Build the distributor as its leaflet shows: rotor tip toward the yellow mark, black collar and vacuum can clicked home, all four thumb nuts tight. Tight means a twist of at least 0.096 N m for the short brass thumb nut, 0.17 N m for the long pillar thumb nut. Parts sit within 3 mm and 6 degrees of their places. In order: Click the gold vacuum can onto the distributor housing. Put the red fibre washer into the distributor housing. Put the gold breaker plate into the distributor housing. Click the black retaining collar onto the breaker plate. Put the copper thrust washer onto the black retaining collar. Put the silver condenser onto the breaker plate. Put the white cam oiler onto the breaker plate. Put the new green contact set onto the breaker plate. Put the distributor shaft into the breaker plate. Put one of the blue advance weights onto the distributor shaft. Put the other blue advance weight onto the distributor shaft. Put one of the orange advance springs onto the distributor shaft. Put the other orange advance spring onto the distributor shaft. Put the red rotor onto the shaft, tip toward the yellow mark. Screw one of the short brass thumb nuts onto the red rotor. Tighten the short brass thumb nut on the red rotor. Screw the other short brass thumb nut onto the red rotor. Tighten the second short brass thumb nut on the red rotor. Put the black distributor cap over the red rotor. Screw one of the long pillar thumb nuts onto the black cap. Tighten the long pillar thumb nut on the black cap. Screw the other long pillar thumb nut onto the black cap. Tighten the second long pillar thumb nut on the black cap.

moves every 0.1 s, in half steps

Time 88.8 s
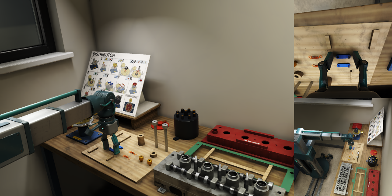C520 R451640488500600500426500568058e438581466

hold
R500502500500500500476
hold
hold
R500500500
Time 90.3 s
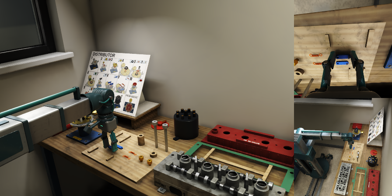C520 R450635489500600501426500568043e437578467

R438394560
R426390570500496500500
R420392576
R416396580
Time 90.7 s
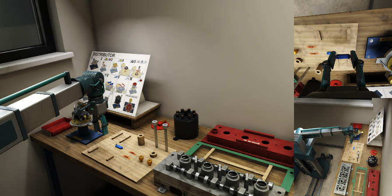C520 R440619499500600500425500567043e428563476

R411402584500496500500
R409406588
R406414590500496500500
R403426593
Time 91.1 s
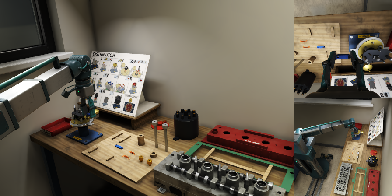C520 R426604512501600500424500565043e416550489

R403458593501496502500
R408492589
R431524566
R456540541
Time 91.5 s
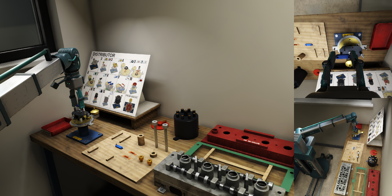C520 R411600526500600500423500564043e405547502

R480536517
hold
R497508503500498500500
hold
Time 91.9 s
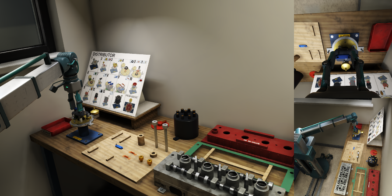C520 R409604528500600501423500564043e403551504

hold
hold
R500504500
R500506500
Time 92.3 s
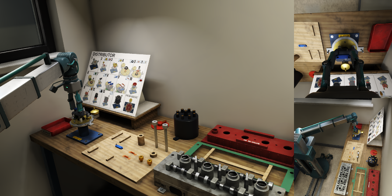C520 R409604528500600500423500563043e403551504

R500508500
R500510500
R500510500
R500512500
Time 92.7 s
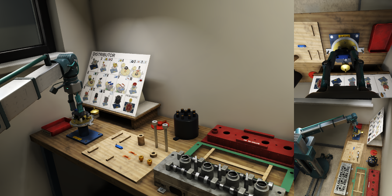C520 R409606528500600500423500563043e403552504

R500516500
R500518500
R500518500
R500514500
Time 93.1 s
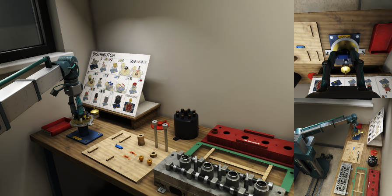C520 R409609528500600500423500563043e403554504

R500510500
hold
hold
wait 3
R500500500500500500510
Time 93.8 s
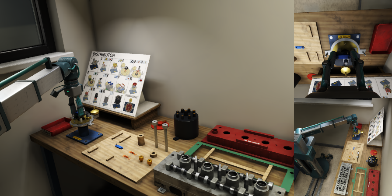C520 R409610528500600500423500563043e403555504

R500500500500500500506
hold
hold
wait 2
R500490500
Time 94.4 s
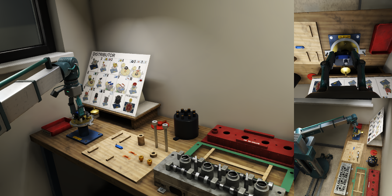C520 R409610528500600500423500563050e403555504

R502476499
R509450492
R522432483500502500503
R552436462
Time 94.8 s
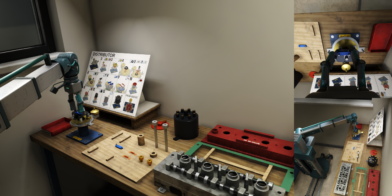C520 R410604527500600500423500564049e404550503

R582454442500502500506
R605488426500504500500
R617518418
R617544418500504500500
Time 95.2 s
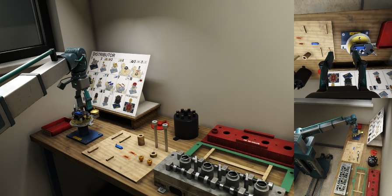C520 R424599518500600501424499565055e416547494

R616562420500504500503
R610576422
R607586425499502498500
R600596428499502498500
